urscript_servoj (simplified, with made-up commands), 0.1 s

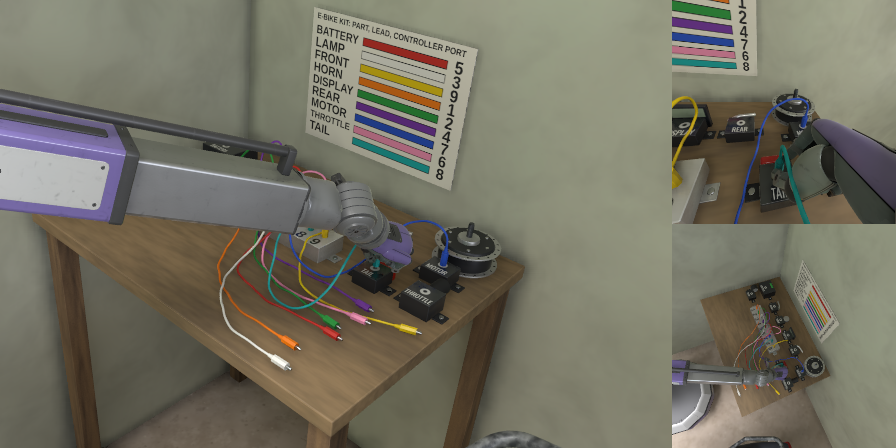R joints 16 74 215 34 -37 -4, 836 -118 55, 17 47 -87, 93 -37 -1, 0, tips 17 41 121, 16 62 122, 7 32 70, -8 29 64, -17 31 56. Torso joints 697. Base. Camera 78 -785 663, 61 63 -48, 75 -66 9
servoj([0.2756, 1.2886, 0.215, 0.5879, -0.6416, -0.0714])
rq_move(255)
set_thumb([0.017, 0.041, 0.121])
set_index([0.016, 0.062, 0.122])
set_middle([0.007, 0.032, 0.070])
set_ring([-0.008, 0.029, 0.064])
set_little([-0.017, 0.031, 0.056])
set_torso([0.697])
set_base([0.000, 0.000, 0.0000])

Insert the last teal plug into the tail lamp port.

servoj([0.2793, 1.2781, 0.217, 0.6107, -0.6430, -0.0847])
set_thumb([0.020, 0.069, 0.106])
set_index([0.022, 0.032, 0.110])
set_ring([-0.008, 0.029, 0.063])
set_little([-0.016, 0.031, 0.057])
